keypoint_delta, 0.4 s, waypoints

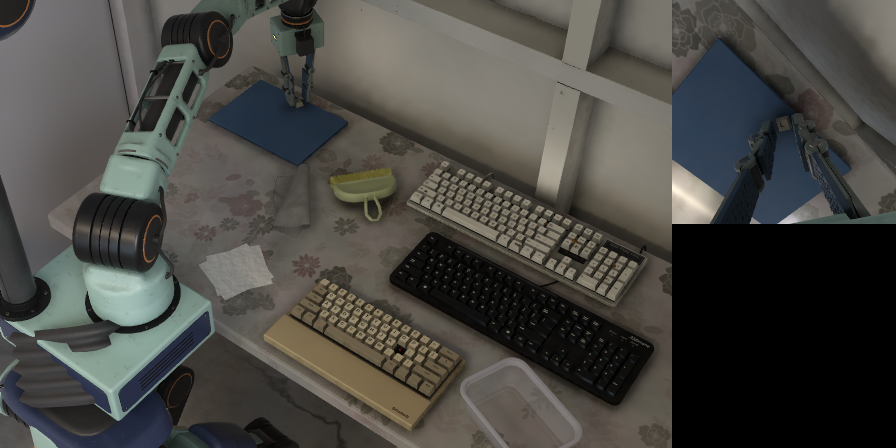R -75 1293 1669, -1 100 0, 92 1 40, 23. Base. Camera 1332, 0 71 70, 100 0 0

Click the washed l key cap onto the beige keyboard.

R500504500500500500500500500 B500500500
